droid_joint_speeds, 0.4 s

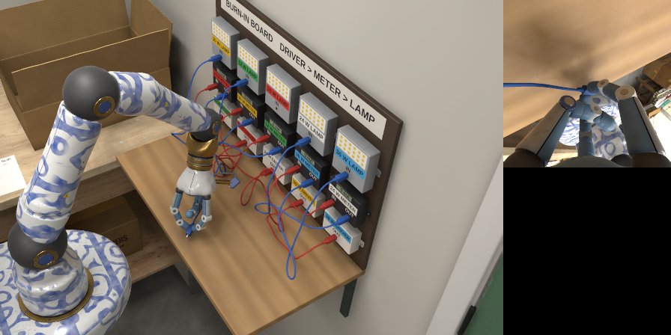R joints 1 23 10 113 -18 68 159, 388 -10 30, -34 -28 -90, -68 -59 43, 18, tips 0 28 100, 11 2 143, -12 2 144. Torso joints 526. Base. Camera 25 -831 1053, 40 61 -68, 85 -53 2

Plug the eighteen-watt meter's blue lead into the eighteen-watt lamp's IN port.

[0.24, -0.57, 0.18, -0.05, 0.14, 0.08, -1.53, 0.98, 0.000, 0.000, 0.000, 0.000, 0.000, 0.000, 0.000, 0.000, 0.000, 0.000, 0.000, 0.000, 0.000]
